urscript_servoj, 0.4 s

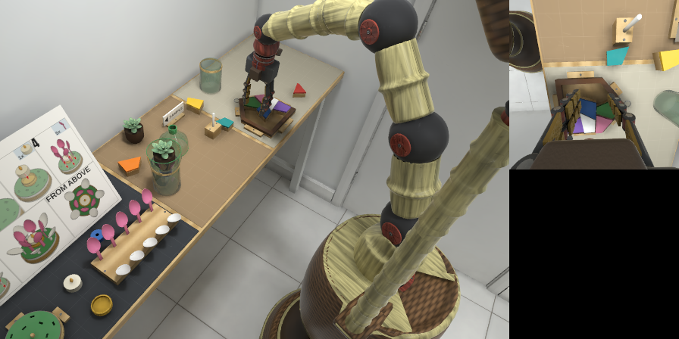R joints 8 22 13 90 0 52 -114, 652 -86 78, 5 -1 -100, 96 28 5, 57. Torso joints 65. Camera -65 672 950, 44 -49 -76, -66 -75 10
servoj([0.1373, 0.3831, 0.2329, 1.5668, 0.0014, 0.9032, -1.9943])
rq_move(144)
set_torso([0.065])

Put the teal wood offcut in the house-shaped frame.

servoj([0.0111, 0.4489, 0.2083, 1.4771, 0.0001, 0.9885, -1.5544])
